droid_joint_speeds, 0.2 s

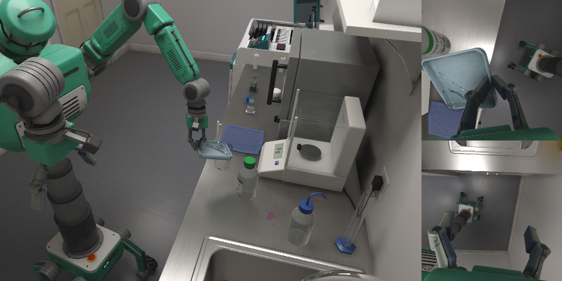R joints 154 22 24 76 -29 -86 16, 531 -333 436, 0 0 -100, 0 -100 0, 116. L joints 138 3 11 98 1 -34 131, 551 199 154, 9 -18 -98, -81 -59 3, 3. Torso joints 411. Base. Camera 967 -628 897, -32 73 -61, 91 42 2

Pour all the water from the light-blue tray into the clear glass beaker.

[0.00, 0.00, 0.00, -0.01, 0.00, 0.00, 0.00, 0.00, -0.01, 0.09, 0.03, -0.03, 0.02, -0.06, -0.05, 1.00, 0.000, 0.000, 0.000, 0.00]
